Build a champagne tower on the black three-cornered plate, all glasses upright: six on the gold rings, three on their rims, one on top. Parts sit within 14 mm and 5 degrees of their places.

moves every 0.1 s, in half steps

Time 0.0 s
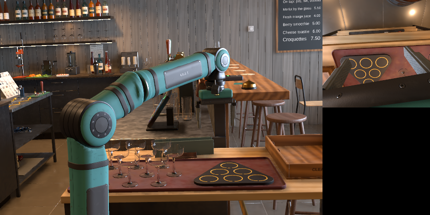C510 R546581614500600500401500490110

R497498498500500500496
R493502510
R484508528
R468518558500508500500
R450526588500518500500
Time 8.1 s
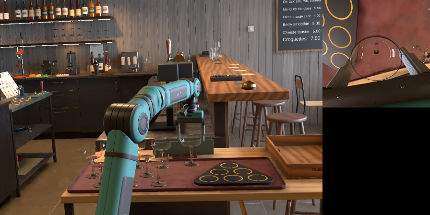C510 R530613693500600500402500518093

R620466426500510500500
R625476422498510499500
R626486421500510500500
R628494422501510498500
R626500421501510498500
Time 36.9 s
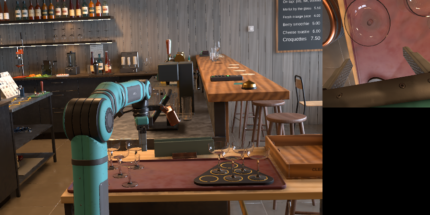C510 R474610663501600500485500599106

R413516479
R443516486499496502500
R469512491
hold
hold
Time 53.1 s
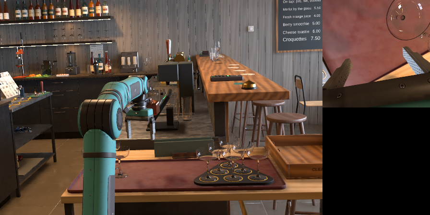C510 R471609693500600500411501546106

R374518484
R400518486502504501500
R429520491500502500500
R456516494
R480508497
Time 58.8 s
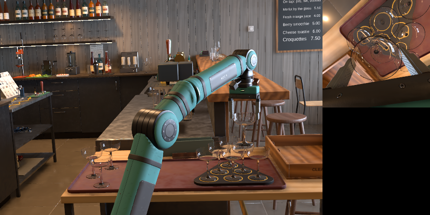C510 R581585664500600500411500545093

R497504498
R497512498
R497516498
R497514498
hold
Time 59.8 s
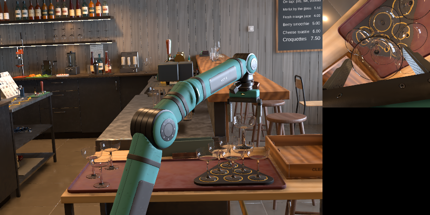C510 R581589664500600500411500545106

R497496498
R497492498
R497476498
R495460496
R482450497
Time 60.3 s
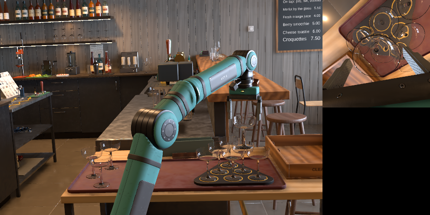C510 R580585664500600501411499545106

R462452496
R424458497
R390464496501498498500
R361476494504498498500
R348490494505496496500
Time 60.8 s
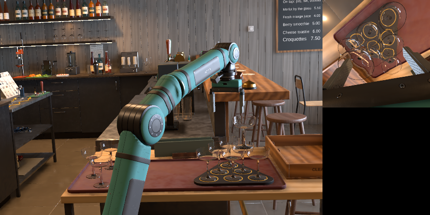C510 R560578664501600502410500544106

R345508495507496498500
R344518496507498498500
R344526496507498498500
R344530496507498498500
R347534496508496499500
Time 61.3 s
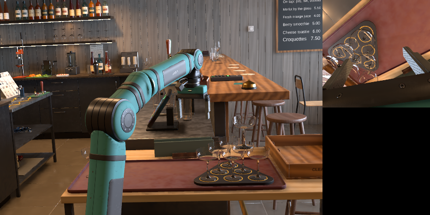C510 R526583664503600506409500542106

R347536496508496499500
R347536496508496499500
R347536496507498498500
R348538497507498498500
R348538497507496498500
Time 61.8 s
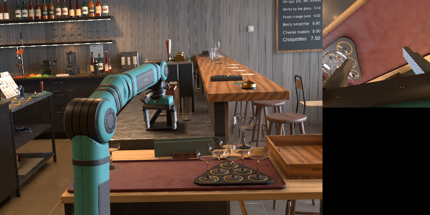C510 R493592664505599511408500540106

R348540497508496499500
R348540497508496499500
R348542497508498499500
R348544497507498498500
R351546497506498499500
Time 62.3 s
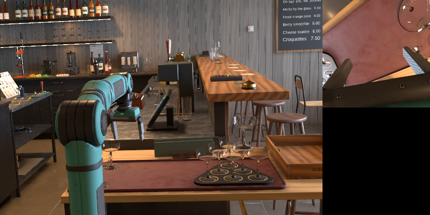C510 R460602663507598517408500538106

R356546498506496499500
R368544497
R387540496503498500500
R416534498
R443528499502500501500
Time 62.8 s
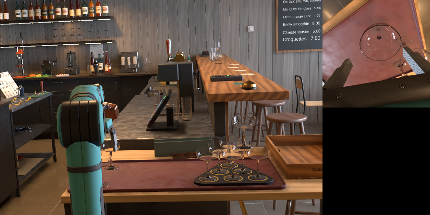C510 R435611663508598519407501537106

R470516500
hold
hold
hold
R503518500
R503538500
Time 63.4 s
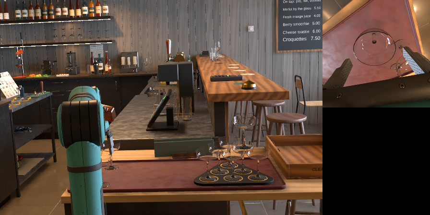C510 R432613663507598520407500537106

R504548498
R503542500
R501526498
hold
hold
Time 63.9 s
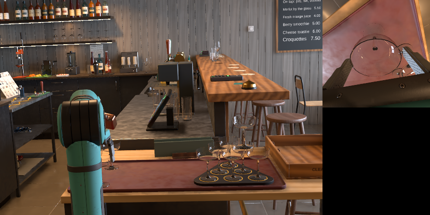C510 R433622664507598520407500537106

hold
R500498497500500500480
hold
hold
R501498498
R501496498
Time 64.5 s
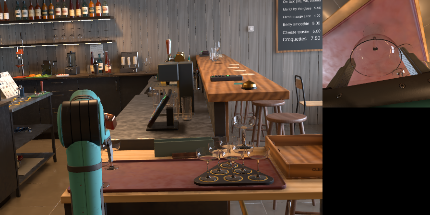C510 R433622664507598519407500537093

R506484499
R514470501
R540456508
R567448514
R601442519
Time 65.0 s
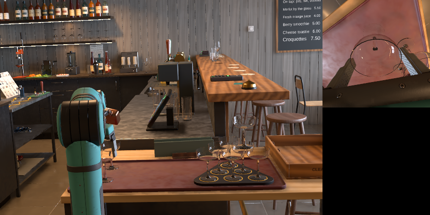C510 R439616665507598519407500537093

R622436525
R635436528500498500500
R639436529
R642438528
R642440528
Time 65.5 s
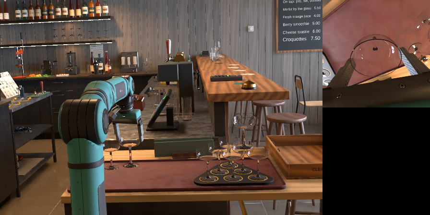C510 R467602671506598519407499536093

R644444529501498498500
R644444529
R644448529
R644448529
R644452529500498497500
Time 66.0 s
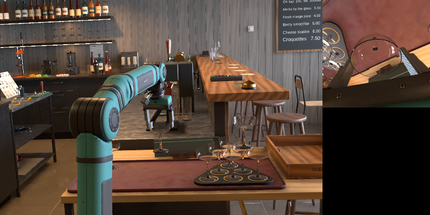C510 R499591678506598520406499535093

R645454528
R646458526
R647460525
R647466525501498498500
R649474523
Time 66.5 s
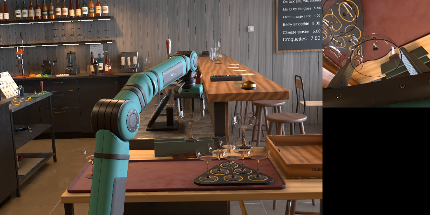C510 R531582684507598520406500534093

R647484522
R645494521
R632506515
R613514511
R583516503
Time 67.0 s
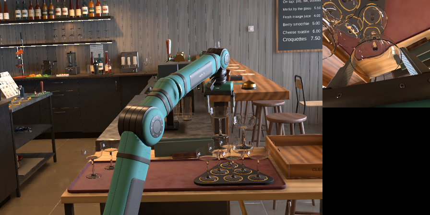C510 R562582688506598520406500533093

R555514497
R529508495
hold
hold
hold
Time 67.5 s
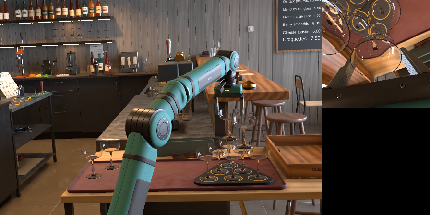C510 R570585688507598520406500533093

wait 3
R497496498
hold
hold
R496504495500498500500
R496512492
R496516492
R498512493
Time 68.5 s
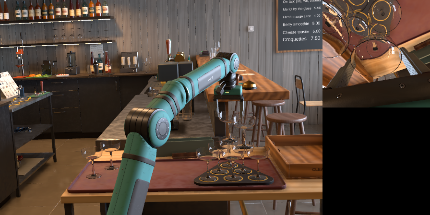C510 R569587688507598520405500532093

hold
hold
hold
R498498499500500500513
hold
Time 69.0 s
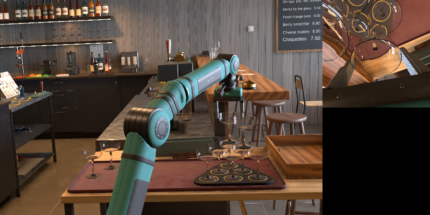C510 R569588687506598520405500532098

hold
hold
R497492498
R497476498
R497460498
R484450501
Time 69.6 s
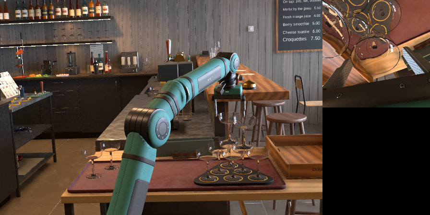C510 R569585688506598520405500532106

R466452504
R428458515498502499500
R393464524497504500500
R363478531496504502500
R350492534495506504500
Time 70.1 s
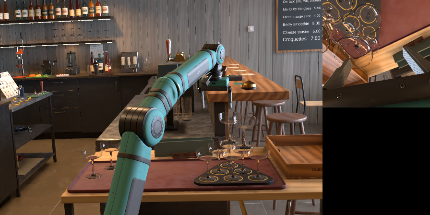C510 R553577692507598518406500534106

R346508533495508504500
R345520535492508504500
R345530535492508504500
R346536533492508504500
R346542533494508505500
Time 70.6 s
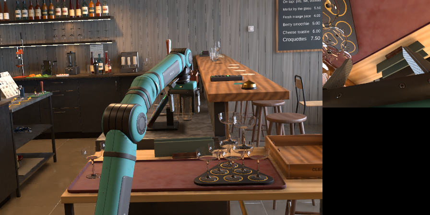C510 R520582700505599512408500540106

R347540532495508504500
R349542533495508504500
R349546533494508505500
R349548533494508505500
R349550533492508504500
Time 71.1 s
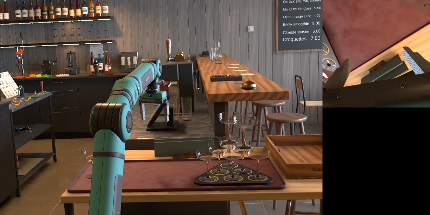C510 R487593708503600507411500545106

R349548533492508504500
R350550534492508504500
R352552532494508505500
R354554532495508504500
R368552530
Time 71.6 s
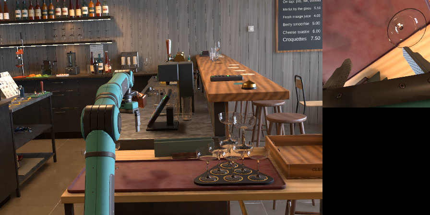C510 R454605716501600501414500551106

R388546525498504503500
R415538518
R443530512
R469516504
R487506500
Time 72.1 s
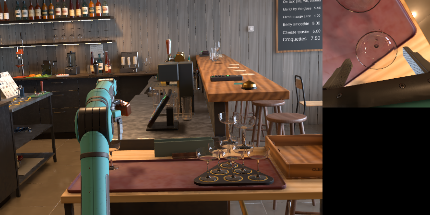C510 R436613720500600500415500552106

hold
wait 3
R501498498
R502498497
hold
hold
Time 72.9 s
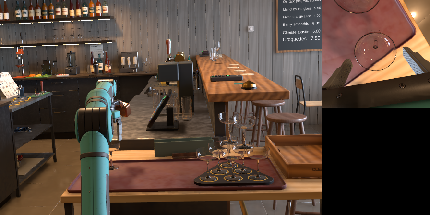C510 R436614720500600500415500552106

hold
R501516498
R502534497
R502544497
R501538496
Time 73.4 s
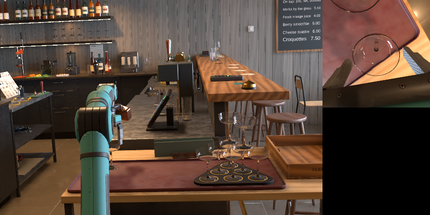C510 R437620720500600500415500552106

R500522497
hold
hold
hold
R500498497501500498481
hold
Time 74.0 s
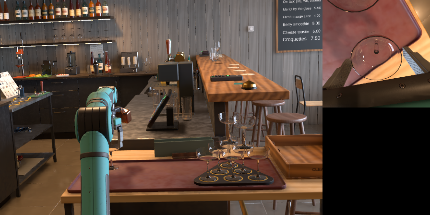C510 R437622720500600500415500552105

hold
R500498500500500500500
R501494498
R505484496500500500493
R513468490500500500504
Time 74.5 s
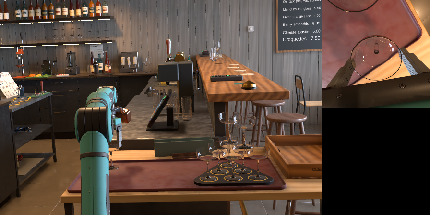C510 R437621720500600500415500552093

R539454479
R567444465500502500500
R596436453500506500500
R617432443500508500500
R629432437500510500500
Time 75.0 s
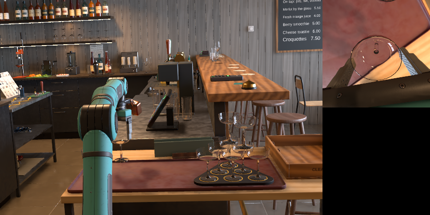C510 R452610713500600500416500555093

R633434438500512500500
R634436437500512500500
R634438437500512497500
R634440434500512497500
R634442434500512497500
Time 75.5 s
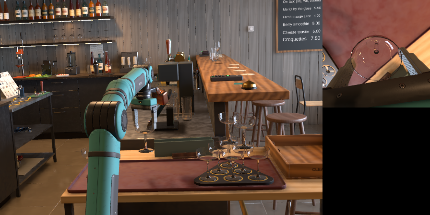C510 R481597699500600500421500562093

R635444432500512500500
R637446433500512500500
R637448433500512500500
R637452433500512497500
R640458433500512497500
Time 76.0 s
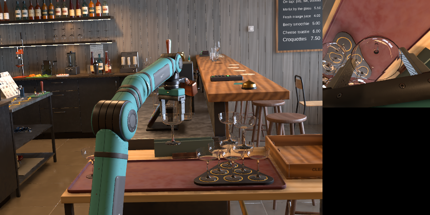C510 R512586685499600500428499569093

R640464433500512497500
R641474431498512499500
R638484435498510499500
R627498439500508500500
R612510450
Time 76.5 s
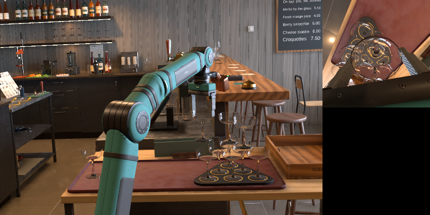C510 R542581671500600500434500575093

R584516463
R557516478500502497500
R530510490
hold
R502498497
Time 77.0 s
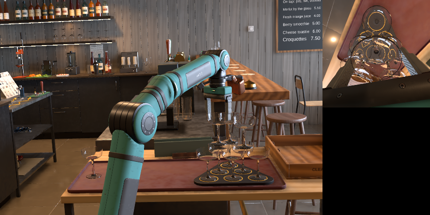C510 R555584666500600500435500576093

hold
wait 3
R497496498
R494496498
hold
hold
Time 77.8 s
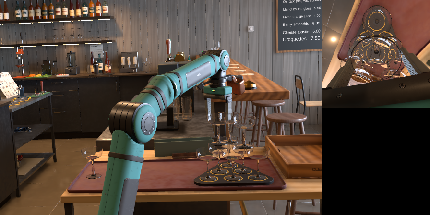C510 R554584666501600500435500576093

hold
hold
R501508498
R504518498
R504520498
R501514498
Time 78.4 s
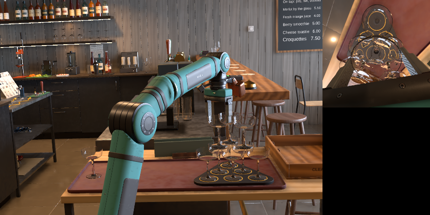C510 R555587666500600500435500576093

hold
hold
hold
R500498497500500500513
hold
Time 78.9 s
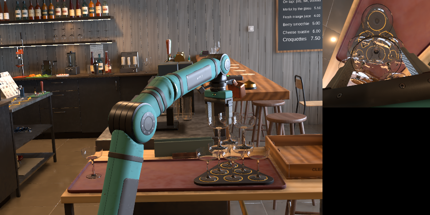C510 R555588666500600500435500576105

hold
hold
R497494498
R497476498
R494458498
